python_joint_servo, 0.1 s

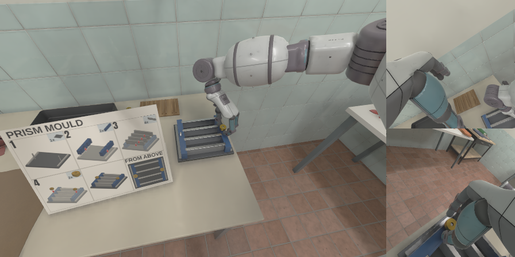R joints 120 40 -112 97 110 -103 -150, 619 -238 75, -1 0 -100, -91 -42 1, 34, tips 22 31 153, 30 85 155, 6 85 154. L joints 130 16 -59 96 69 -115 69, 664 -72 588, 0 0 -100, -100 0 0, 119, tips 22 14 152, 30 -130 154, 6 -130 154. Torso joints 460. Base. Head -11 49. Camera 203 -15 575, 65 -13 -75, -20 -98 0
right.servo_j([2.088, 0.703, -1.947, 1.693, 1.921, -1.806, -2.614])
right.gripper.move(0.034)
right.move_thumb(0.022, 0.031, 0.153)
right.move_index(0.030, 0.085, 0.155)
right.move_middle(0.006, 0.085, 0.154)
left.servo_j([2.273, 0.281, -1.023, 1.669, 1.208, -2.012, 1.202])
left.gripper.move(0.119)
left.move_thumb(0.022, 0.014, 0.152)
left.move_index(0.030, -0.130, 0.154)
left.move_middle(0.006, -0.130, 0.154)
torso.move(0.460)
base.move(0.000, 0.000, 0.000)
head.move(-0.199, 0.852)

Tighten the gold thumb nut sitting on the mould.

right.servo_j([2.089, 0.705, -1.947, 1.696, 1.918, -1.803, -2.612])
right.move_thumb(0.021, 0.031, 0.153)
right.move_middle(0.005, 0.086, 0.155)
head.move(-0.198, 0.853)
